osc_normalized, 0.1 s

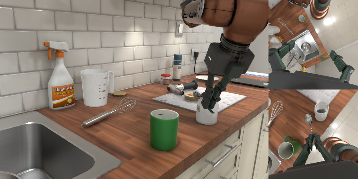R 316 -243 121, 7 -46 -88, -99 -14 0, 7. L 589 -11 588, 0 0 -100, 0 100 0, 138. Camera 551 393 317, -2 -97 -25, -100 2 2

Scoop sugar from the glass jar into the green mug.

[0.067, 0.068, 0.009, 0.010, 0.005, 0.018, 1.00, 0.000, 0.000, 0.000, 0.000, 0.000, 0.000, -1.00]
